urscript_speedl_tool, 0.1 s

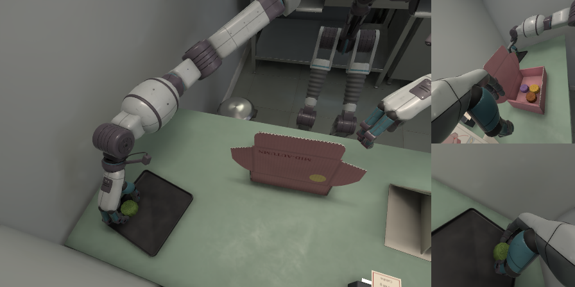R -387 746 283, 1 100 1, -46 1 -89, 46, tips 22 23 153, 30 89 155, 6 91 155. L 341 563 379, -12 99 -6, 90 14 42, 70, tips 21 -13 153, 30 -103 154, 6 -103 154. Base. Camera 1654, -11 82 56, 99 14 0

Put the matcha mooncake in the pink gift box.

speedl(in_tool([0.000, 0.000, 0.000, 0.00, 0.00, 0.00]), a=5) # right
rq_move(187) # right
set_thumb([0.000, 0.000, 0.000]) # right
set_index([0.000, 0.000, 0.000]) # right
set_middle([0.000, 0.000, 0.000]) # right
speedl(in_tool([0.000, 0.000, 0.000, 0.00, 0.00, 0.00]), a=5) # left
rq_move(105) # left
set_thumb([0.000, 0.000, 0.000]) # left
set_index([0.000, 0.000, 0.000]) # left
set_middle([0.000, 0.000, 0.000]) # left
set_base([0.000, 0.000, 0.00])
